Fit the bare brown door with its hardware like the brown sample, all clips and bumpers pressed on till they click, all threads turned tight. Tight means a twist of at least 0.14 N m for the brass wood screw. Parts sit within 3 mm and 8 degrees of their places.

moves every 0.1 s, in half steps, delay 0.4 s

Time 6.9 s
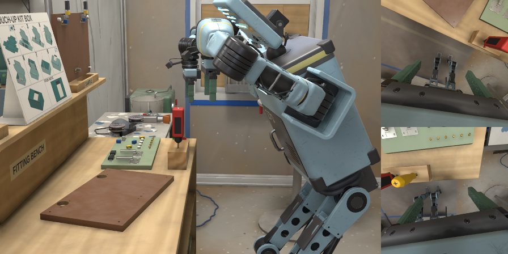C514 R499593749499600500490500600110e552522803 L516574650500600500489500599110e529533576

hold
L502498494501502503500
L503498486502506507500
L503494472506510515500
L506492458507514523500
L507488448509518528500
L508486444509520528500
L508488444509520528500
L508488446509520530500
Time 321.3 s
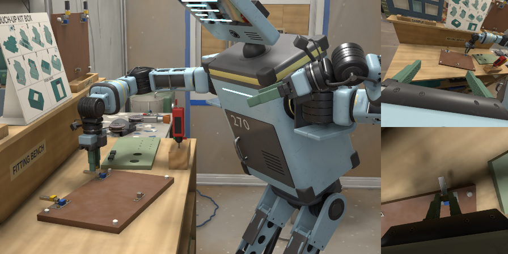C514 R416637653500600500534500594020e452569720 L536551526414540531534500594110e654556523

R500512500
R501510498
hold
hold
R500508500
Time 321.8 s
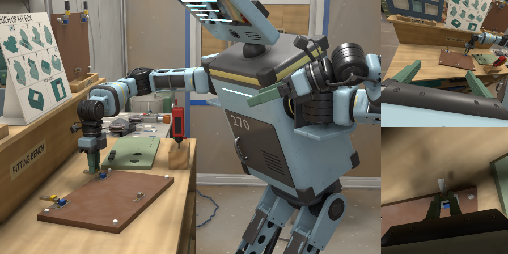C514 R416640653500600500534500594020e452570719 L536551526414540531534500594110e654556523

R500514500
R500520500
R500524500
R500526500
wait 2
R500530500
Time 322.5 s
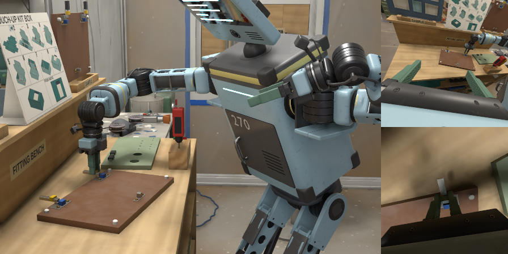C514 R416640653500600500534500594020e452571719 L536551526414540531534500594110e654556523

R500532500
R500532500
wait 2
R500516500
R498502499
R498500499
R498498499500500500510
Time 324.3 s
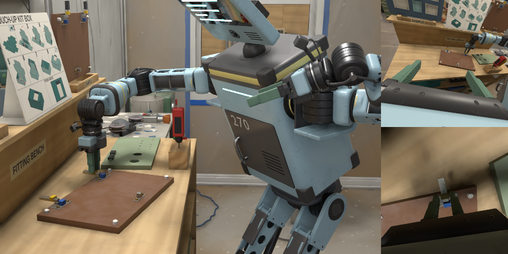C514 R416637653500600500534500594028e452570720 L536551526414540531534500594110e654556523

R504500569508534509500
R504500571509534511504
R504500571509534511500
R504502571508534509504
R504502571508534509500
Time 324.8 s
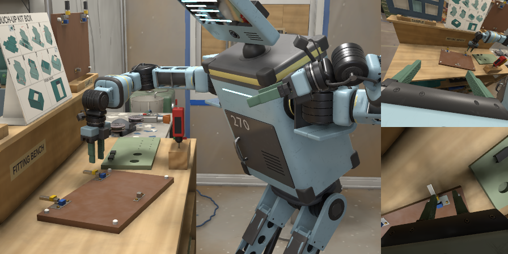C514 R416632664495600504550499587038e455567727 L536551526414540531534500594110e654557523

R504504571509534510500
R506504571510534508500
R506506571511534506500
R506506571513534506500
R507508572513532504500
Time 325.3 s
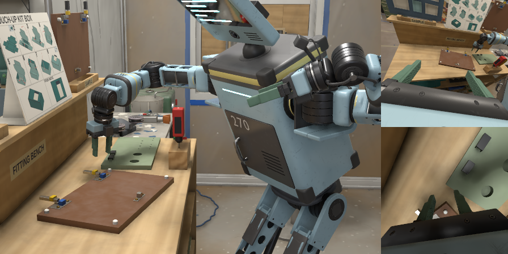C514 R417632684489598514575499566046e464566739 L536551526414540531534500594110e654557523

R507508572513532504500
R507510572511534504500
R507508568511532504500
R505508561511528504500
R504506546509522503500
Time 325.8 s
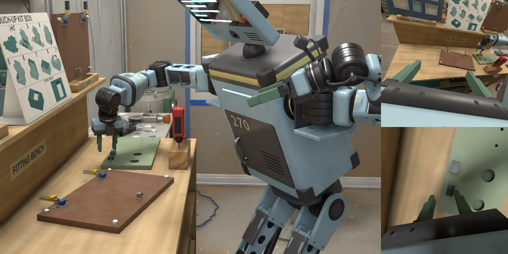C514 R419634704490595529592498538046e471567746 L536551526414540531534500594110e654557523

R502504530506514502500
R502502518504508501500
R503502509502506501500
R501502504
R499500502
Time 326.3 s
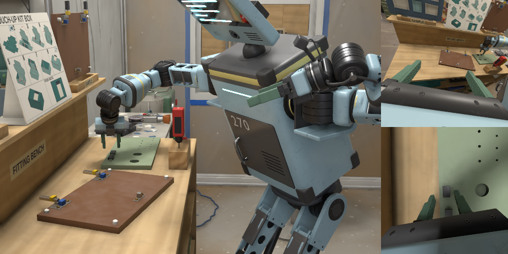C514 R421636719496592539599499513046e476567751 L536551526414540531534500594110e654557523

hold
hold
hold
R502512501500514500488
R504524501500526500484
R504528501500518500500
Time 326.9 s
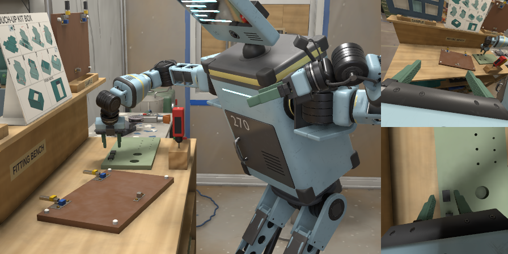C514 R421636721497591540600499510046e476567751 L536551526414540531534500594110e654557523

R502526501500506500500
R502518501
R500510500
hold
hold
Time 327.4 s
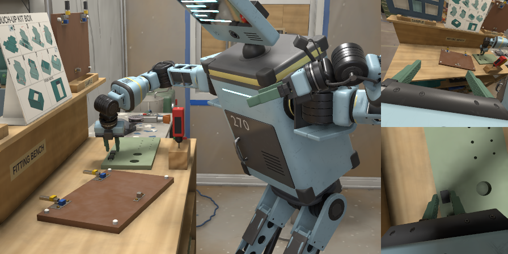C514 R422641722502591540600500497030e475567750 L536551526414540531534500594110e654557523

R500500500500500500470
hold
hold
hold
hold
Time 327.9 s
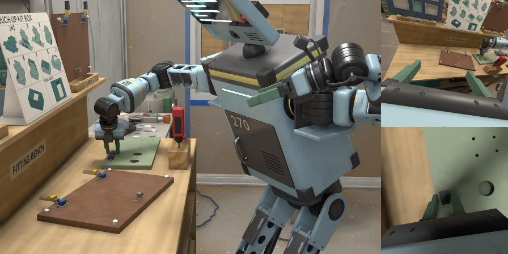C514 R422643722502591541600500497029e474568749 L536551526414540531534500594110e654557523

hold
R500484500
R499464496
R496442482500496500500
R489434463500488500500e488484492
R481454430500478500500
R473482404500472500500
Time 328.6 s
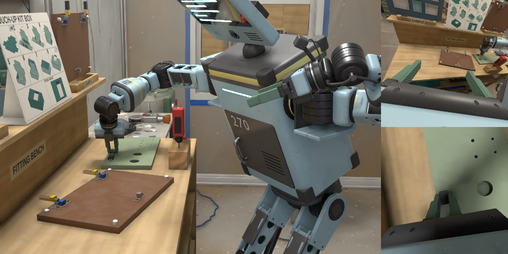C514 R422640721502591541600500497020e474568750 L536551526414540531534500594110e654557523

R470500393500470500500
R469502391500468500500
R471502391500468500500
R471500391500468500500e451500427
R470500393499468502500e456498424
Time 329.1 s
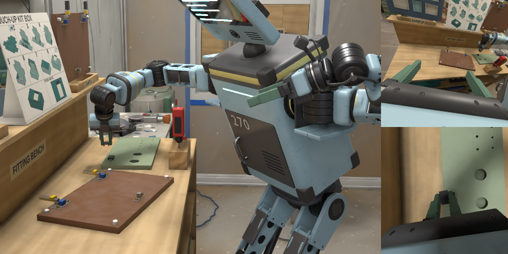C514 R417629704494592540599500515020e468566744 L536551526414540531534500594110e654556523

R471500391499468502500e461500421
R471500391498468499500e464502418
R471500391498468499500e469502416
R471500391500468500500
R471500391499468502500
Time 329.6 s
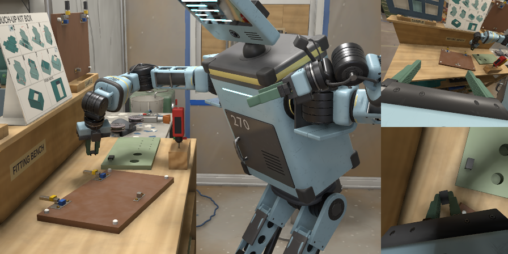C514 R409629674482591537590500544020e454567724 L536551526414540531534500594110e654556523

R473502392499468502500
R471500391497468501500
R472500389498468499500e496498406
R472500389500470500500e503498404
R472500389499468502500e508502401
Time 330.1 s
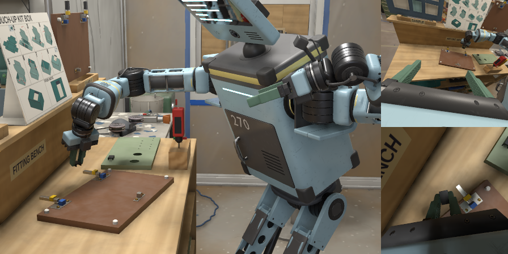C514 R401630644473591530573499569020e446568700 L536551526414540531534500594110e654556523

R473502392499468502500e516506402
R475504399499470502500e522508404
R477512410500472500500e529512408
R484522442500482500500
R491526472497492501500
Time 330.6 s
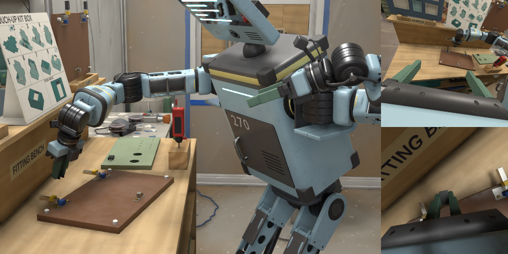C514 R393630614465591520549499587020e445569674 L536551526414540531534500594110e654556523

R496526492
R499516497
R500508500
R500504500
hold
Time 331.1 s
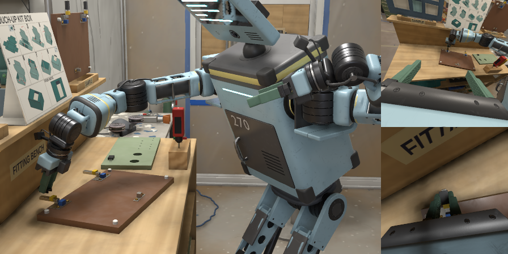C514 R388634597462591513533500594020e451572653 L536551526414540531534500594110e654556523

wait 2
R500504500
R499508502500502500500
R499510502
R498510499
R498512499
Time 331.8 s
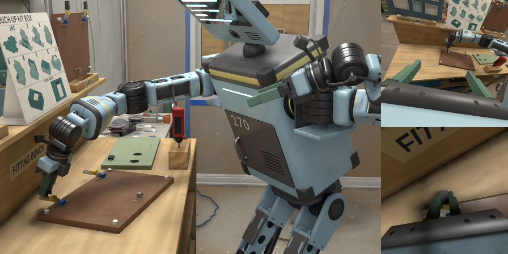C514 R388636597462591513533500594020e452573652 L536551526414540531534500594110e654556523

R500512500
R500510500
hold
hold
R500510500
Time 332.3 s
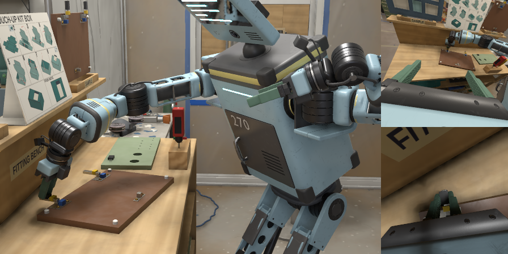C514 R388638597462591514534500594020e453575651 L536551526414540531534500594110e654556523

R500514500
R500520500
R500526500501500498500
hold
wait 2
R500514500
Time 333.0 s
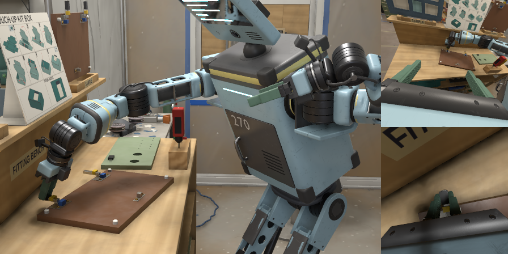C514 R388639597461591514534500594020e453576651 L536551526414540531534500594110e654556523

R500504500
R501500498
R501500498498500499510
R501498498498500499506
hold
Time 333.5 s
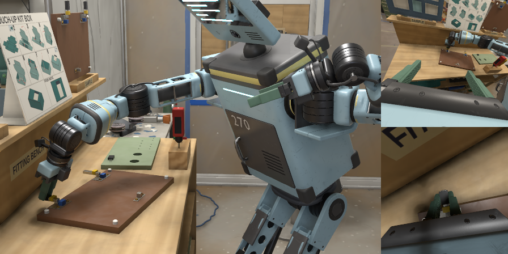C514 R388639597462591514534500594020e453576651 L536551526414540531534500594110e654556523

hold
R500498500
R499482502
R501466504500500500504
R505462516500504500500
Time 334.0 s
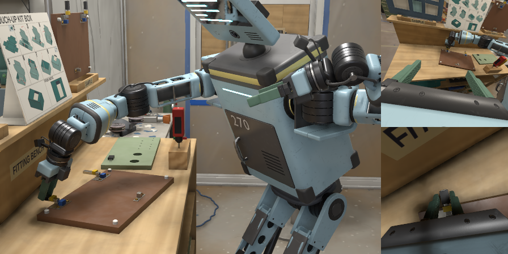C514 R388639597462591514534500594026e453575651 L536551526414540531534500594110e654556523

R509468535499510497503
R518484565497518495500e473480575
R526496591496526492504
R531502603494530492500
R533502604494532492504
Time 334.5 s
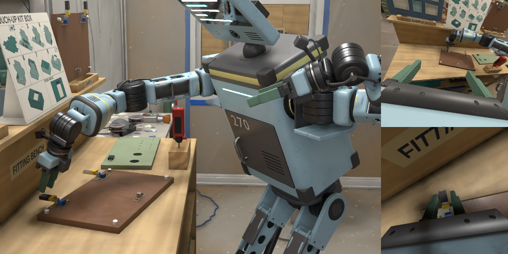C514 R389632599463592515536500593033e451572654 L536551526414540531534500594110e654556523

R533502604495532490500
R533502604495530490503e500496599
R532504606494530492500e507494599
R532504606494532492500
R533506604494532492500
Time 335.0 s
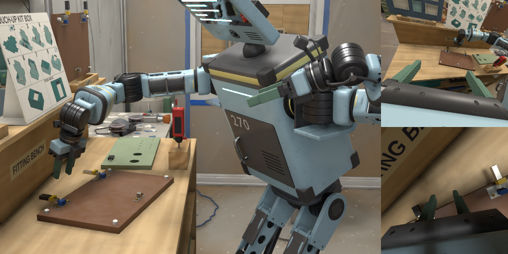C514 R396631624472594518559502581041e445570680 L536551526414540531534500594110e654556523

R531504601494530492500
R531508601492530493500
R530510601491530495503
R530508601493530496500
R530510601493530496500
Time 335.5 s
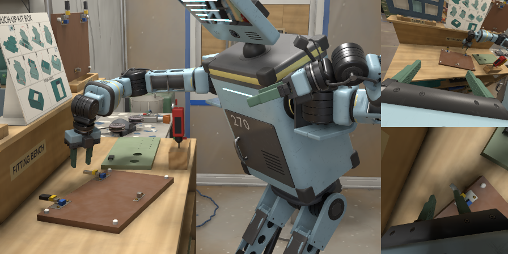C514 R405632653485597518580501560044e448569708 L536551526414540531534500594110e654556523

R530510599491530497500
R531510597491530495500
R528508594493528496500
R525508584493526496500
R519506563494520498500
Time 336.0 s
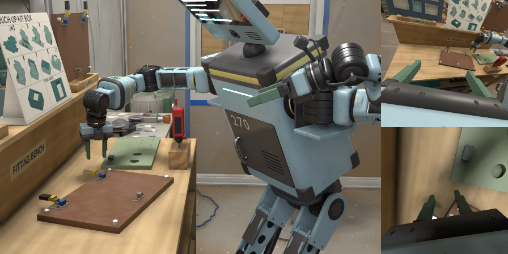C514 R414634680494599513594501535047e460569733 L536551526414540531534500594110e654556523

R513506542496512499500
R508504526498508499500
R504502514
R502500507500502500500
hold
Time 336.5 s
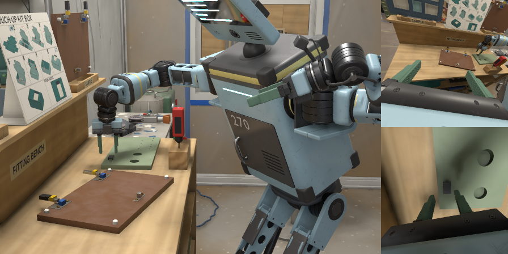C514 R421636702499600507599500513047e475567750 L536551526414540531534500594110e654556523

hold
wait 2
R503512499500514500487
R504524499500528500483
R503528499501520498500
R501524498
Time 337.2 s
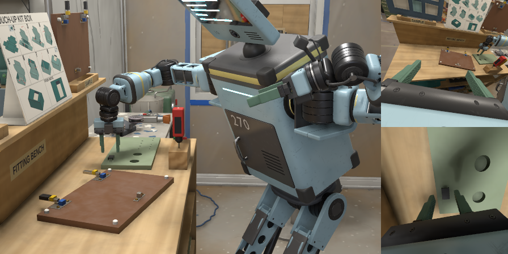C514 R422637705499600507600500510047e478566752 L536551526414540531534500594110e654556523

R500518500
R500510500
R500504500
hold
R500500500499500502470
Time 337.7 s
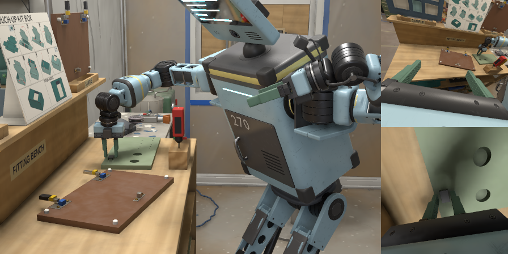C514 R422642705501600507600499497030e476567751 L536551526414540531534500594110e654556523

R500500500
hold
hold
hold
hold
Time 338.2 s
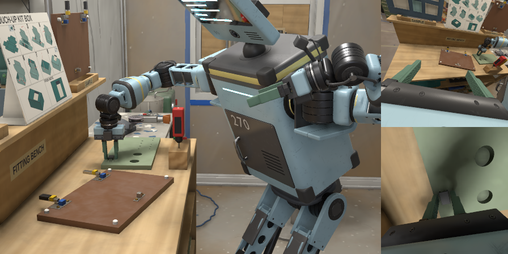C514 R422643705500600507600500497026e476567751 L536551526414540531534500594110e654556523

R500484500
R500466500
R497448491500496500500
R494440479501490498500
R494456468501480498500
R491478463500470500500
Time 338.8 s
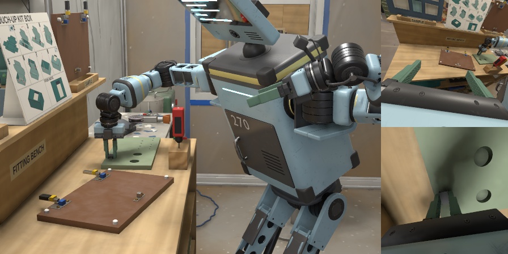C514 R422641705500600507600500497020e477567751 L536551526414540531534500594110e654556523

R489494458500464500500e473498478
R487498451500462500500
R486498449500464500500
R489502452500464500500
R489502452498464499500
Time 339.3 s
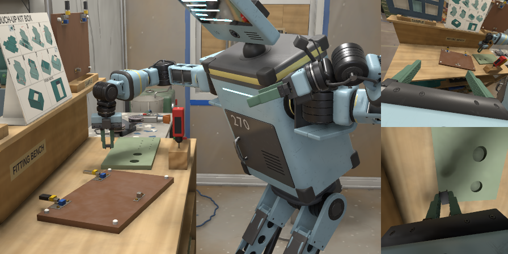C514 R420630698499600507599500515020e474566750 L536551526414540531534500594110e654556523

R487500451498464499500
R487500451499464502500
R487500451499464502500
R487500449500466500500
R489500450500464500500
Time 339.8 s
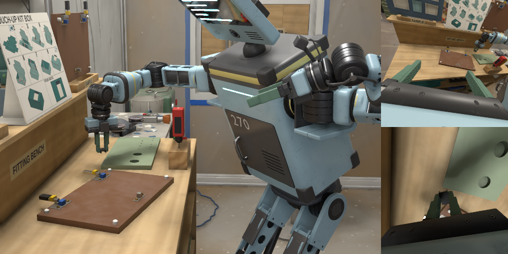C514 R417630684497600506588499548020e466567742 L536551526414540531534500594110e654556523

R487500449500464500500e477498467
R487500451500464500500e475494462
R487500451500464500500
R489502452500464500500
R490506461500468500500
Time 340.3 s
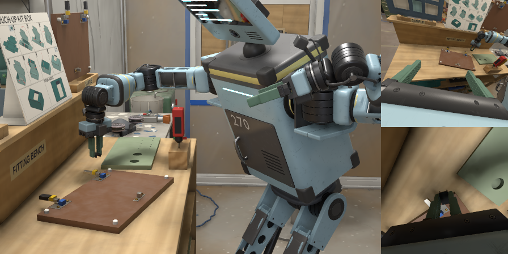C514 R413630670495600505566500575020e459569733 L536551526414540531534500594110e654556524

R493512470498472499500
R495522477497482501500
R497528484
R498524493
R499514497
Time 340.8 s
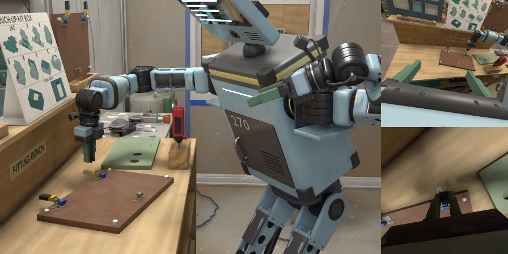C514 R410631658494600503539499592020e453569723 L536551526414540531534500594110e654557523

R500506500
hold
hold
R500500500501500498500
hold
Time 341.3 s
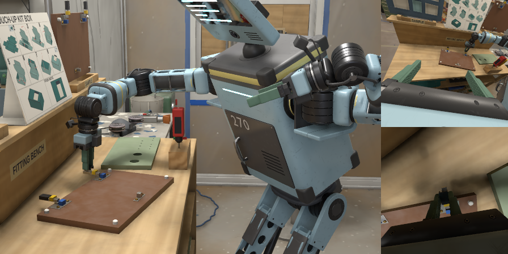C514 R409637655493600502534500594020e452571720 L536551526414540531534500594110e654557523

hold
hold
R497504501
R497508501
R497510501
R498512499
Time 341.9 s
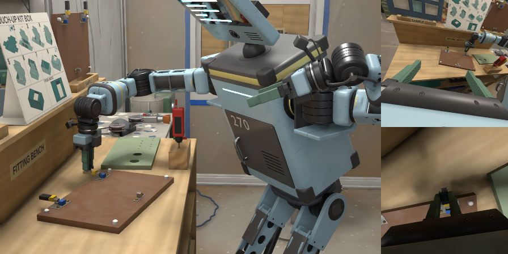C514 R409637655494600502534500594020e452571719 L536551526414540531534500594110e654557523

R500514500
R500514500
hold
hold
R501508498
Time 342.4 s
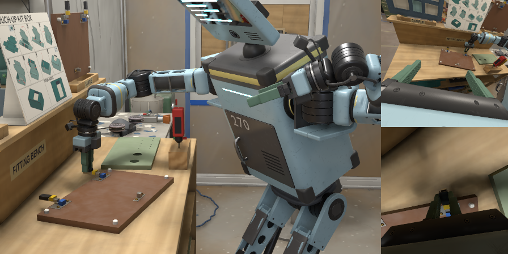C514 R409639656494600503534500594020e452572719 L536551526414540531534500594110e654557523

R500514500
R500520500
R500524500
R500526500
hold
hold
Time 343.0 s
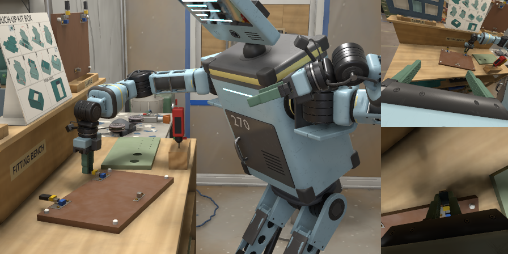C514 R409640656494600502534500594020e452573719 L536551526414540531534500594110e654556523

R500530500
R500532500
R500532500
R500532500
hold
hold
